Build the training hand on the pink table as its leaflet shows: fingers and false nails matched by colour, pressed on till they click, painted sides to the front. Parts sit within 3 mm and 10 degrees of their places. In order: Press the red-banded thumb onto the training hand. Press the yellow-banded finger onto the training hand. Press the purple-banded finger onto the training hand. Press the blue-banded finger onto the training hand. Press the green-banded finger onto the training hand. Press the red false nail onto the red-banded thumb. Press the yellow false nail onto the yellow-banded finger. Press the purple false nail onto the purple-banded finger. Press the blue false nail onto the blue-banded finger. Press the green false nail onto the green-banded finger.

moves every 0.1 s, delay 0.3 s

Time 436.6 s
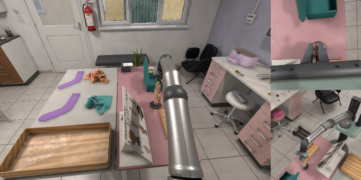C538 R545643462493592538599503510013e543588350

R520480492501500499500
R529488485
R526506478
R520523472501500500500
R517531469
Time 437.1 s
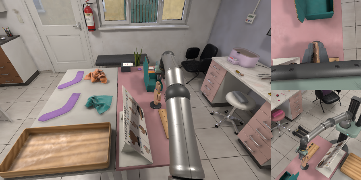C538 R548637461493592538599503510013e545584348

R517534468501500499505
R516536468
R515535468
R517535468500500500500
R516535469501500499500
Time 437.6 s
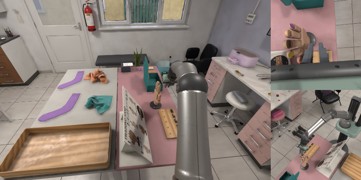C538 R562648446494591540599502510013e550565338

R516535468
R515534469
R515532472501500500500
R512529476
R507524485
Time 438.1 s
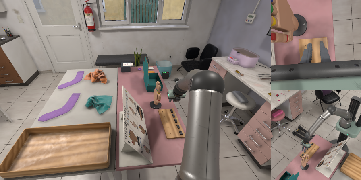C538 R570666430495591541599500510018e558560332

R502518495
R500510498
hold
hold
hold
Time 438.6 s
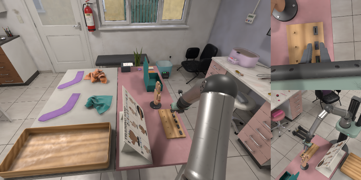C538 R576682417495591542599500510018e567563331

R500506502
R500512503
R500514503
R500511502
R500507501
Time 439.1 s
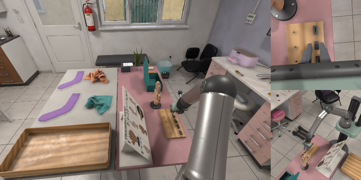C538 R576683418495591542599500510018e568564332

R500503501
hold
R500500500500500500482
hold
hold
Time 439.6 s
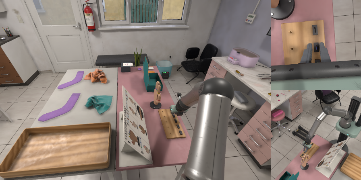C538 R576689418495591542599500510018e569568334

hold
hold
hold
R500490500
R499479502
R495470509
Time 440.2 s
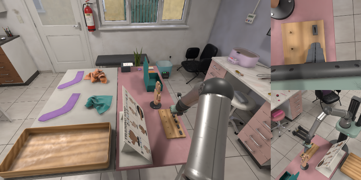C538 R576689419495591542599500510000e569568334

R490465517
R486461523
R483459528500500501500
R482459530
R483459530
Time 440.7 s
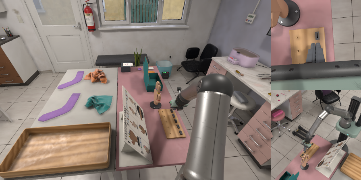C538 R574676422495591542599500510000e563562332

R483459529
R483460529500500501500
R483459529
R481461529500500501500
R477469526
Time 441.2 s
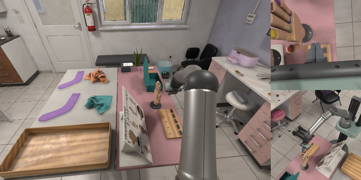C538 R564653439494591542599501510000e553560334

R473478523500500501500
R474488516
R481496509
R490499504
hold
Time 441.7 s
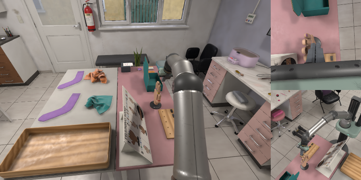C538 R553635452493591542599503510000e546568340

hold
hold
hold
R499502500
R498503500
R499503500500500499500
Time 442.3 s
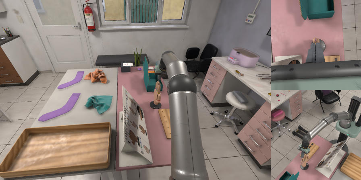C538 R546633456493591542599503510000e543570342

R500503500
R500504500
R500504500
R500503500
R500502500
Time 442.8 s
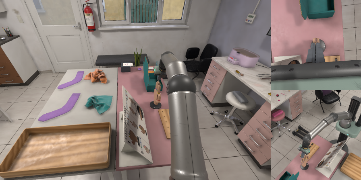C538 R546634456493591542599503510000e542570342

R500502500
hold
hold
hold
R500501500
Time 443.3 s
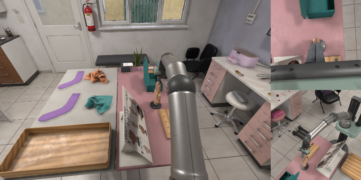C538 R546636456493591542599503510000e542571342

R500503500
R500504500
R500505500
R500507500
R500509500
R500512500
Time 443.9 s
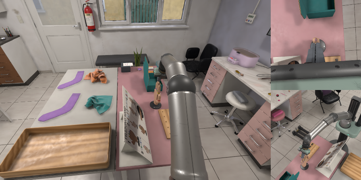C538 R546637456493591542599503510000e542571342

R500514500
R500516500
hold
hold
R500514500
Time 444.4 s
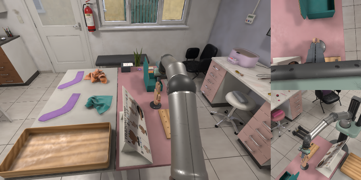C538 R546637456493590543599503510000e543570342

R500512500
R500509500
R500507500
R500504500
R500502500
R500499500
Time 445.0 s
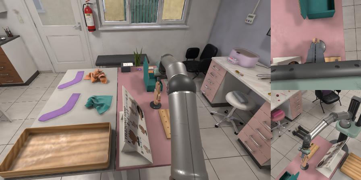C538 R546637456493590543599503510000e543570342

R500498499
hold
hold
R500500500
hold
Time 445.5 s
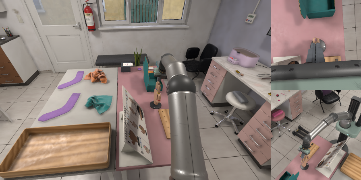C538 R546637456493591542599503510000e543571342

hold
hold
R500500499500500500512
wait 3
R501497500
R502487498
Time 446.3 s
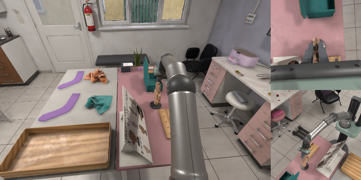C538 R546637456493591542599503510012e543570342

R508481493
R519485482
R527497472
R527513466
R522527466500500499500
R519535467
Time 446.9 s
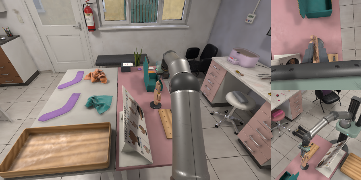C538 R549632453493591542599503510012e545565338

R517537468500500500506
R516538468
R516538468499500499500
R516537468
R517537468
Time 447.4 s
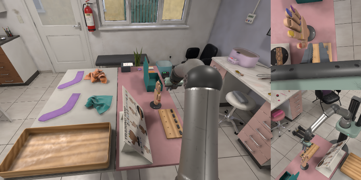C538 R563645433494590543599502510018e552554328

R517538468
R516538469500500499500
R515535471
R512531476
R507525486
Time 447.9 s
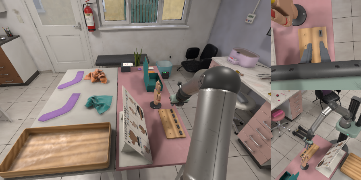C538 R572667415495591542599501510018e562553325

R502518494
R501509498
hold
hold
R499505501
